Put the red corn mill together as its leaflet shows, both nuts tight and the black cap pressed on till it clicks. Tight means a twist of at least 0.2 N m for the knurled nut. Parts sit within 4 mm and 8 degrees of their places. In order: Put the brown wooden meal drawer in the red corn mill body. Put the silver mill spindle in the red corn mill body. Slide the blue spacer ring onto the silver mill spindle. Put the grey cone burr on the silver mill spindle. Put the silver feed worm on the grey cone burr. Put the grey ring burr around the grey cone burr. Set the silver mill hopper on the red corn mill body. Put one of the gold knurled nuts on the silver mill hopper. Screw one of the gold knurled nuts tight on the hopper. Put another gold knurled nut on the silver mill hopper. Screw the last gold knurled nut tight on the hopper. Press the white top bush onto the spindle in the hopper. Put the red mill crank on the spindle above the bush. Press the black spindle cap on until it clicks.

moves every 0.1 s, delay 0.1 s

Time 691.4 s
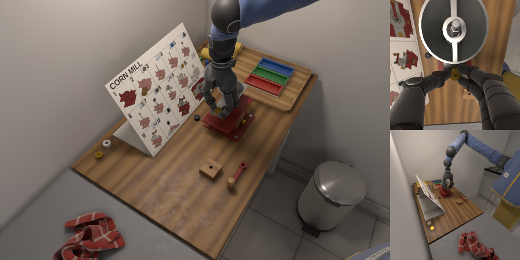C551 R519680427502600498578497438013t500480675i515514676m485517678e619555430

R499498498500510500500
R499498498500512500500
R499498498500512500500
R499498498500509500500i500493497m500481493
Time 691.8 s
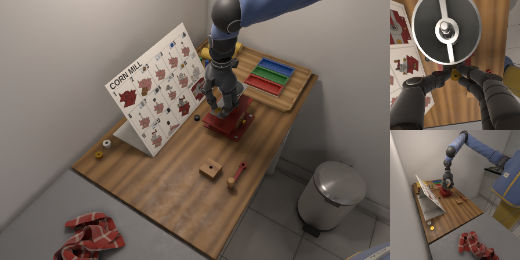C551 R519680427502600498570497428013t500480675i515513676m485518678e620557431

R498498497500506500500
R498498497500505500500
R498498497500505500500t500518493i500492497m500479492
R498498497500505500500
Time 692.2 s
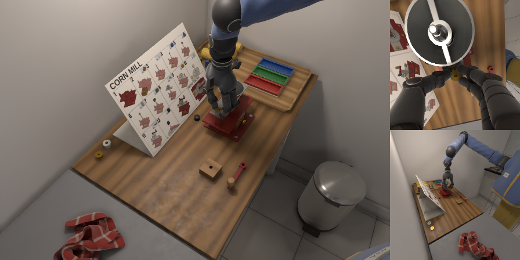C551 R519680427502600497562497422013t500480675i515512676m485519678e620558431

R498498497501505500500
R498498497501504500500
R498498497500504500500e500500500
R498499497500505500500
